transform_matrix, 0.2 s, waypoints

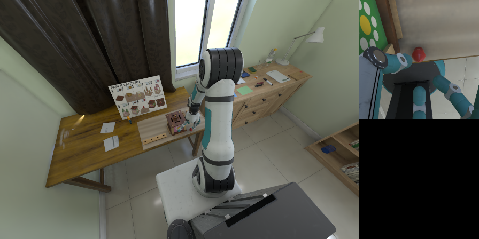R 468 -127 845, -1 0 -100, -87 -49 1, 40, tips 0 -28 146, 113 -37 129, 16 22 146, -16 22 146, -113 -36 129. Base. Head -22 53. Camera 11 158 1621, 55 -22 -80, -37 -93 0
matrix: 0.486 -0.874 -0.009 0.468 -0.874 -0.486 0.001 -0.127 -0.005 0.007 -1.000 0.845; gripper: 0.040; thumb: 0.000 -0.028 0.146; index: 0.113 -0.037 0.129; middle: 0.016 0.022 0.146; ring: -0.016 0.022 0.146; little: -0.113 -0.036 0.129
base: 0.000 0.000 0.000
head: -0.381 0.928

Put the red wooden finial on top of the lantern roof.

matrix: 0.485 -0.874 -0.001 0.468 -0.874 -0.485 -0.002 -0.126 0.001 0.002 -1.000 0.821; gripper: 0.039
